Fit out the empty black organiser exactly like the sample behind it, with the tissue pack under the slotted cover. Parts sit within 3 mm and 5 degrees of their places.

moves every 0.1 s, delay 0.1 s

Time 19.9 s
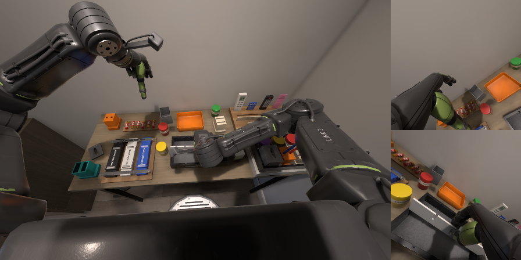C556 R505633316500600507495493600000t516540624i524554625m508553625r490543555l478542550e579575310 L458576348500600499505499400096t515512623i523394624m506394625r490460567l479461559e394553292 E497556

R500503499500500497500
hold
hold
hold
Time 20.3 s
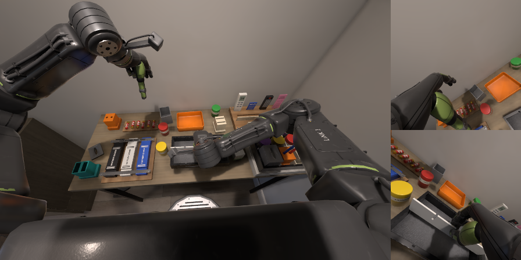C556 R505635316503600507495493600000t516540624i524554625m508553626r490543555l478542550e578576310 L458576348500600499505499400096t515512623i523394624m506394625r490460567l479461559e394553292 E497556

R501507499
R500516499
R500519499e498508498
R500517499e498506499
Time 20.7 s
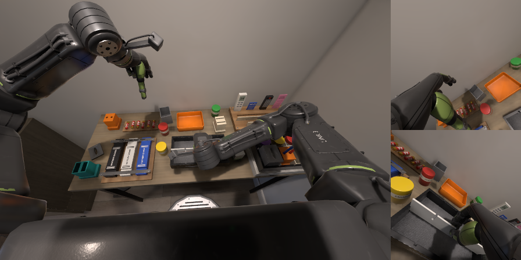C556 R505639316503600507495493600000t516540624i524554625m508553626r490543555l478542550e577578310 L458576348500600499505499400096t515512623i523394624m506394625r490460567l479461559e394553292 E497556

R501510499
R501503499
hold
hold
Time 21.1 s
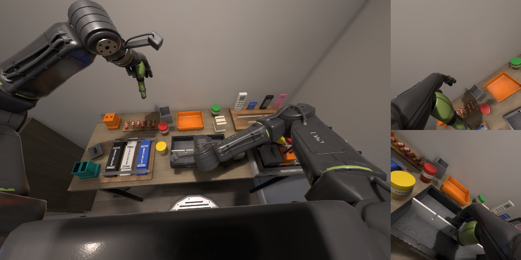C556 R505643316503600507495493600000t516540624i524554625m508553626r490543555l478542550e577579309 L458575348500600499505499400096t515512623i523394624m506394625r490460567l479461559e394553292 E497556

R500499499t502515494i498494498m498491495
Rt501505498i499498499m499497498
Rt500499500i500501500m500501500
R501497499t500497500i500503500m500503500
R501488499t500496500i501505500m501505500
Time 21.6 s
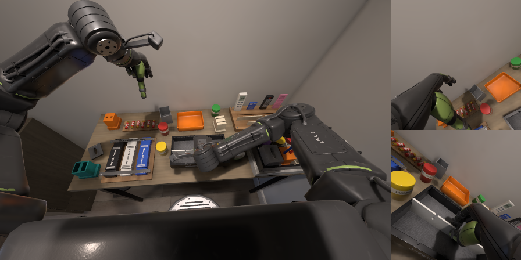C556 R505643316503600507495493600002t516538624i524555625m508554626r490543555l478542550e577579309 L458575348500600499505499400096t515512623i523394624m506394625r490460567l479461559e394553292 E497556

R502478501t500493500i500507500m500509499r500498504l501498502
R510476506t499496500i500505500m499506500r500499504l501498505
R521481513m498503500r500498507l500499504e526479498
R533488521i499500500r500499504l500499506e540477491
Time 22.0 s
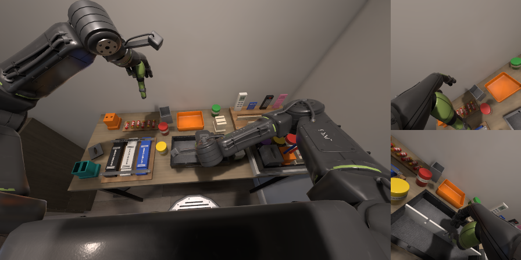C556 R508635318503600507495493600015t516532624i524561625m508562625r490541559l479540554e580576310 L458576348500600499505499400096t515512623i523394624m506394625r490460567l479461559e394553292 E497556

R543493527m499499500e549478483
R546496529499499501500r500500502l501499504e551480476
R546497530r500500502e546482473
R546496530r500500502e538483473
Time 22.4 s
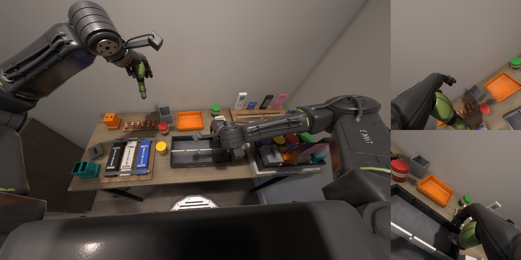C556 R526632330502600506494495600014t515532624i524561625m506561625r490540563l479539559e599566303 L458576348500600499505499400096t515512623i523394624m506394625r490460567l479461559e393553292 E497556

R545496530500500500500r500500502e533486473
R545497530e528488474
R545497529499500501500e523488476
R545496529e518490479 L500499499
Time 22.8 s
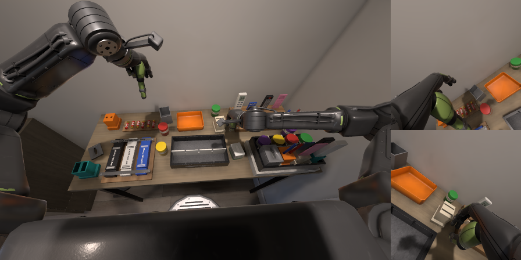C556 R547631344501600505494495600014t515532624i523561625m506561625r490540565l479539559e614560290 L458576348500600499505499400096t515512623i523394624m506394625r490460567l479461559e393553292 E497556

R545496530e515491482
R545496530500500500500e511492486
R544496529e506494492
R544497530499500500500e503494496
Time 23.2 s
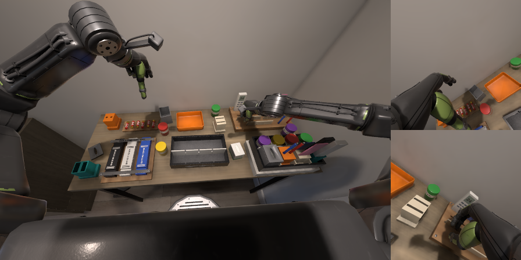C556 R567630358500600504494496600014t515532624i523561625m506561625r490540565l479539559e621555282 L458575348500600499505499400096t515512623i523394624m506394625r490460567l479461559e393553292 E497556

R540499527e500497500
R527507517e498500503
R511517506
R502512501
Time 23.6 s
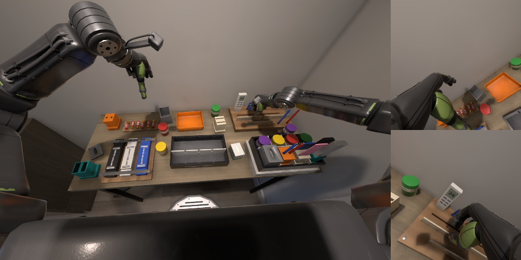C556 R582632367500600503494497600014t515532624i523561625m506561625r490540566l479539559e621554281 L458576348500600499505499400096t515512623i523394624m506394625r490460567l479461559e393553292 E497556

hold
hold
R499499498
R499501499
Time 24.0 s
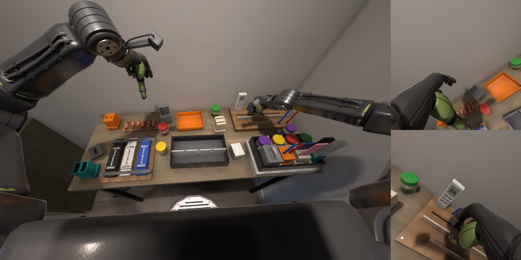C556 R582634368500600503494497600014t515532624i523561625m506561625r490540566l479539559e621555282 L458576348500600499505499400096t515512623i523394624m506394625r490460567l479461559e393553292 E497556

R499509499499499501500
R498516499
R499519498499500500500
R499516499
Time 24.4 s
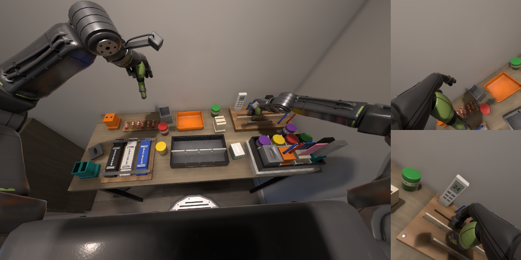C556 R582640367499600502493498600014t515532624i523561625m506561625r490540566l479539559e620557283 L458576348500600499505499400096t515512623i523394624m506394625r490460567l479461559e393553292 E497556

R499509499
hold
hold
hold
R500499499
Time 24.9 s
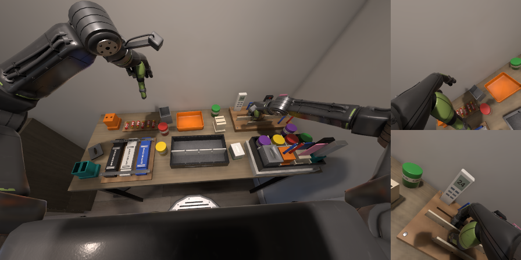C556 R582643367499600502494498600014t515532624i523561625m506561625r490540566l479539559e619559284 L458576348500600499505499400096t515512623i523394624m506394625r490460567l479461559e393553292 E497556

Rt500504500i500496500m500495500
hold
Rt500504500i500496500m500495500
Rt500504500i500496500m500495500
Rt500504500i500496500m500495500
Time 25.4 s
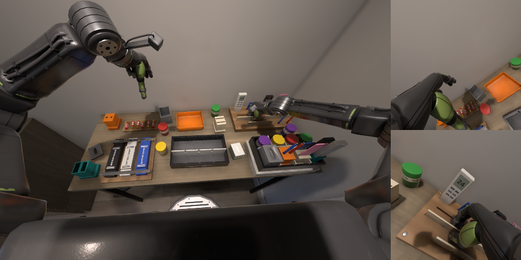C556 R582644367499600502494498600006t515536624i524557625m506557625r490540566l479539559e619559284 L458576348500600499505499400096t515512623i523394624m506394625r490460567l479461559e393553292 E497556

Rt500504500i500495500m500495500
Rt500501500m500499499
Rt501508497i499497498m500496497l500501499
Rt502517494i498494497m499492496r500500497l500500498
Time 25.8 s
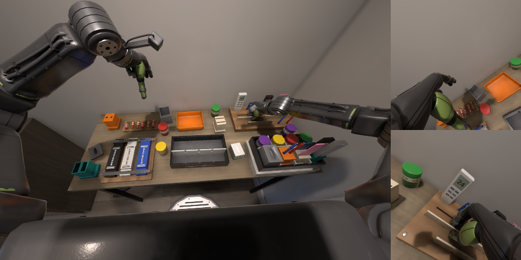C556 R582643368499600502494498600001t515537625i524554626m506554626r490540566l479539559e619559284 L458576348500600499505499400096t515512623i523394624m506394625r490460567l479461559e393553292 E497556

Rt502522491i498492496m499490495l501500497
R499493499l501500497
R499485499i498490496m499489494r500500497
R499477499l500500498
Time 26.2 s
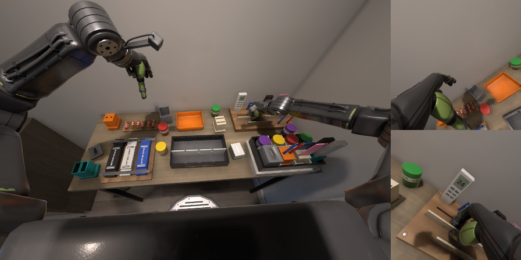C556 R582643367499600502494498600000t515540624i524553625m506553625r490540563l479539557e619559284 L458576348500600499505499400096t515512623i523394624m506394625r490460567l479461559e393553292 E497556

R499473498r500500497l500500498
R494469496500497500500
R486465492500493500500r500500497l500501498e504485496
R476469487500489500500e503487497
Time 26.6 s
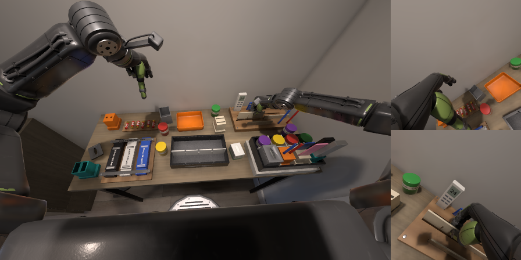C556 R581632367499600502492498600000t515540624i524553625m506553625r491540560l479539554e621555281 L458576348500600499505499400096t515512623i523394624m506394625r490460567l479461559e393553292 E497556

R466480482500484500500e501493500
R461491480500481500500r499501499l500501498e498496503 Le501502501
R460496480500481500500e495496507
R459498479500481500500
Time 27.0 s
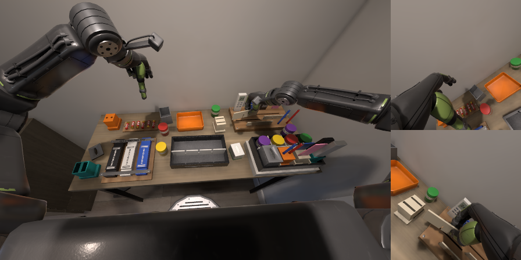C556 R570623361499600502474498596000t515540624i524553625m506553625r491540558l479540553e622551280 L458576348500600499505499400096t515512623i523394624m506394625r490460567l479461559e393553292 E497556

R460498479500481500500r500501499l500501499
R460499478500481501500
R460498478500481501500
R460498479500481500500r500502499
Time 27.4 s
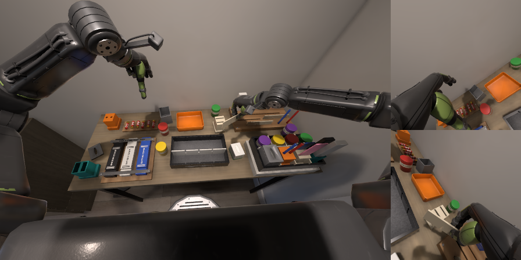C556 R550622352499600502444498583000t515540624i524553625m506553625r490541557l478542551e620550284 L458576348500600499505499400096t515512623i523394624m506394625r490460567l479461559e394553292 E497556

R460498479500481500500e485496518
R460498479500481501500e483496519
R460498479500481501500e482498519
R461499479500481501500e481499519
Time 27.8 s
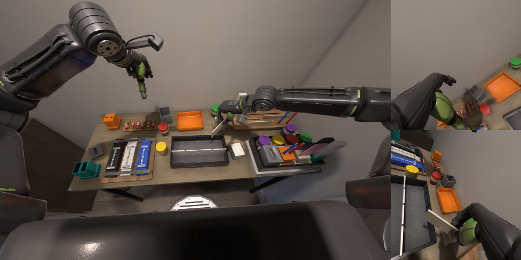C556 R532623343498600502422498562000t515540624i524553625m506553625r490543556l478542551e614549291 L458576348500600499505499400096t515512623i523394624m506394625r490460567l479461559e394553292 E497556

R461498479500481501500
R461498479500481500500
R460499478500481500500
R461498479500481501500
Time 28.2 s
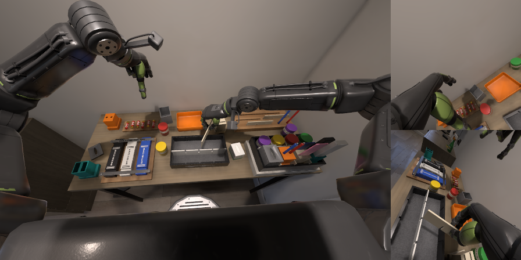C556 R514622334498600501407497537000t515540624i524553625m506553625r490543556l478542551e605548300 L458575348500600499505499400096t515512623i523394624m506394625r490460567l479461559e394553292 E497556

R461498479500481501500e470503519
R463499480500482500500e469503518
R465500481500483500500e469507516
R473504485500487501500e475508512
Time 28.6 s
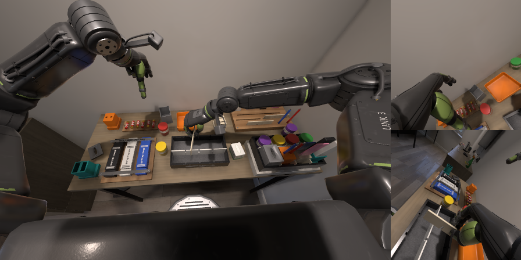C556 R497622325498600500400498509000t515540624i524553625m506553625r490543556l478542551e592549308 L458575348500600499505499400096t515512623i523394624m506394625r490460567l479461559e394553292 E497556

R486513491500493501500e485513506
R495513496e492510503
R500506498500499500500e497506501
hold
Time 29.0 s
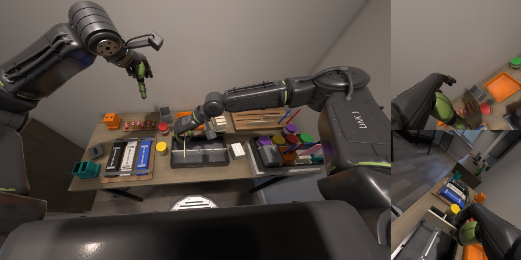C556 R489626321497600500400497496000t515540624i524553625m506553625r490543556l478542551e585553312 L458576348500600499505499400096t515512623i523394624m506394625r490460567l479461559e394553292 E497556

hold
hold
R500502499502500500500
R500504500503500500500
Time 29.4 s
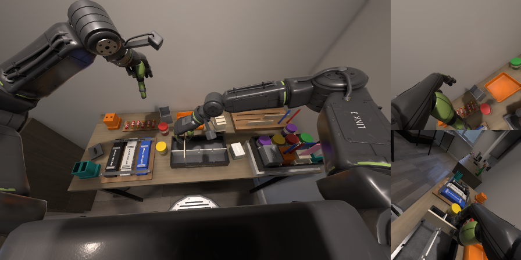C556 R489626322497600500400497495000t515540624i524553625m506553625r490543556l478542551e585554312 L458575348500600499505499400096t515512623i523394624m506394625r490460567l479461559e394553292 E497556

R500504500503500500500
R500503499503500500500
R500503498
R501503499
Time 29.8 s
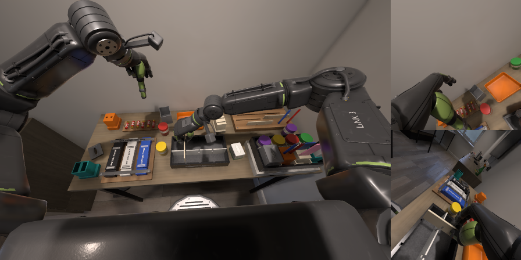C556 R489629322498600504400498495000t515540624i524553625m506553625r490543556l478542551e584554312 L458575348500600499505499400096t515512623i523394624m506394625r490460567l479461559e394553292 E497556

R501505499
R500506499
R500506499
R500505499
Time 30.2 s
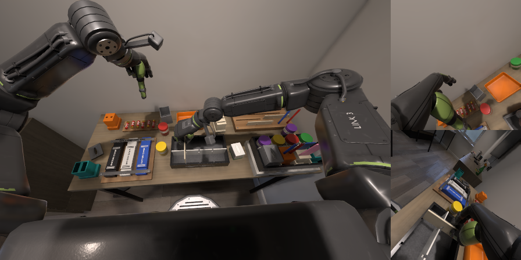C556 R489631322498600504400498495000t515540624i524553625m506553625r490543556l478542551e584555312 L458575348500600499505499400096t515512623i523394624m506394625r490460567l479461559e394553292 E497556

R501503498
R501501497
R501502499498500499500
R500503501496500499500
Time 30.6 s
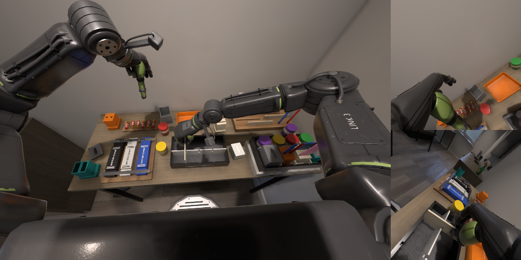C556 R489633322498600504400498495000t515540624i524553625m506553625r490543556l478542551e583556312 L458575348500600499505499400096t515512623i523394624m506394625r490460567l479461559e394553292 E497556

R500501501497500500500
R500500499
hold
hold
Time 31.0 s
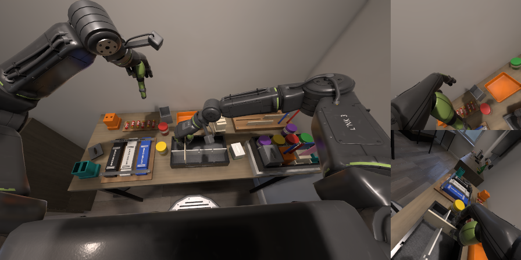C556 R489634322498600500400498495000t515540624i524553625m506553625r490543556l478542551e583558312 L458576348500600499505499400096t515512623i523394624m506394625r490460567l479461559e394553292 E497556

R501503499500500502500e499502500
R501508499e501506499
R501511499500500502500e500509499
R500512499e499511499
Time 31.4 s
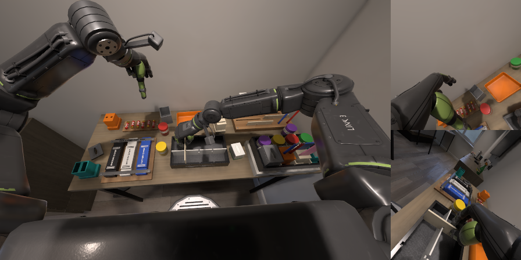C556 R489636322497600500400497495000t515540624i524553625m506553625r490543556l478542551e583559312 L458576348500600499505499400096t515512623i523394624m506394625r490460567l479461559e394553292 E497556

R500513499e496510500
R500513499m499490496e496509500
R500508499e497507500
Re499503500
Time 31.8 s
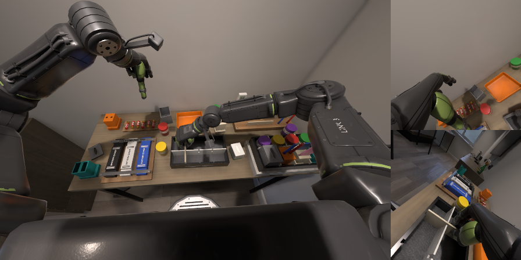C556 R489643322496600500400496495000t515539624i524553625m506553625r490543556l478542551e582563312 L458576348500600499505499400096t515512623i523394624m506394625r490460567l479461559e394553292 E497556

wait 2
Rt501511496i499495498m500495497
R500499499t500501500i500501500m500499500
Rt500498500i500502500m500502500
R500498499t500496500i500504500m500504500
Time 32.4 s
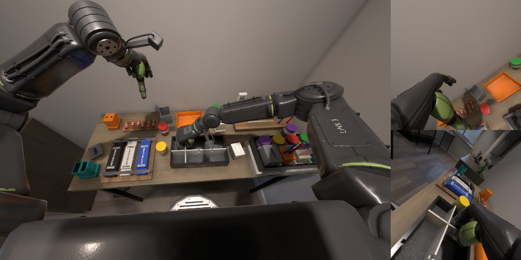C556 R489643322495600500400495495000t515538624i524553625m506553626r490543556l478542551e582563312 L458576348500600499505499400096t515512623i523394624m506394625r490460567l479461559e394553292 E497556

R500489499t500494499i500507500m500509499r500499502l500499501
R502479500500501500500t500494500r500496504l501498505
R511476502500505500500t500497500m500505500r500499505l500499504
R521479506500509500500r500499503l501498504
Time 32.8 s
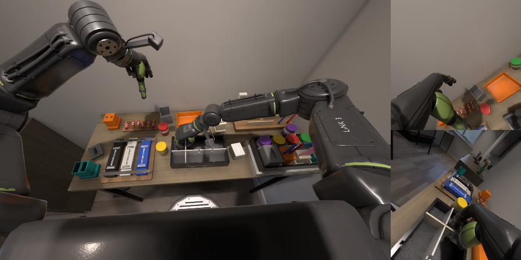C556 R489638322495600500400495496013t515532624i524560625m506560625r490542558l478541552e583560312 L458576348500600499505499400096t515512623i523394624m506394625r490460567l479461559e394553292 E497556

R533488510500513499500t500501500r500501505l500499504
R542495513500517499500l501499504
R545497515500519500500e535492480
R544497515500519500500r500500502
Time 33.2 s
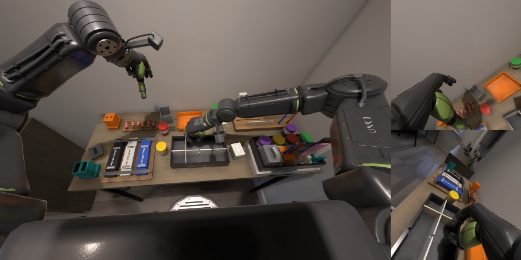C556 R503633327496600501401496515015t515532624i524561625m506562625r490541563l478539558e596555306 L458576348500600499505499400096t515512623i523394624m506394625r490460567l479461559e394553292 E497556

R544497515500519500500l500500501
R544498514500519499500r500499501
R544498515500519499500r500499501
R543498515500519500500
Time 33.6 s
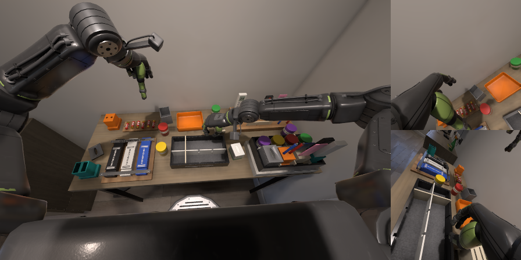C556 R523632334496600502410496543014t515532624i524561625m506562625r490541565l479539559e610554295 L458576348500600499505499400096t515512623i523394624m506394625r490460567l479461559e394553292 E497556

R544497515500519500500
R544497514500518499500e518496478
R544497515500519499500
R543497515500519500500
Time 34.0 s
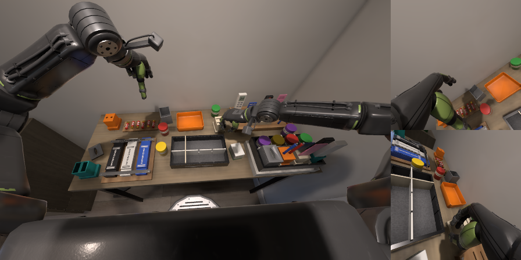C556 R540631340497600502424496565014t515532624i524561625m506562625r490540566l479539560e620554284 L458576348500600499505499400096t515512623i523394624m506394625r490460567l479461559e393554292 E497556

R543497515500519500500
R544498515500519499500
R544497515500519499500
R544497515500519499500
